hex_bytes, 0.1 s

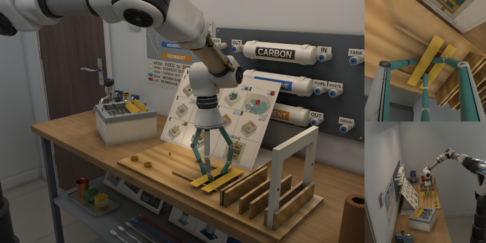R 86 483 940, 8 99 -8, 72 -12 -69, 48, tips 0 -31 199, 26 15 199, -26 15 200. Base. Camera 513, 0 32 95, 100 1 0

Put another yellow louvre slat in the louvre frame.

805806806800800800B95800800800800800800800800800800800800
